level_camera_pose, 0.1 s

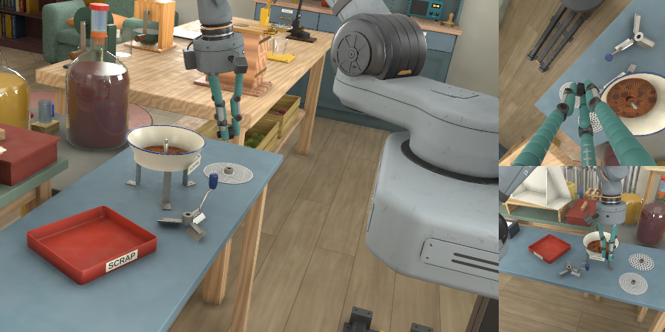R 3 399 1111, 20 98 4, -31 10 -94, 19. Camera 550, 5 39 92, 99 -12 0
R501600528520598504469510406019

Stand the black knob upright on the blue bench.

R506608529522597503462511408000
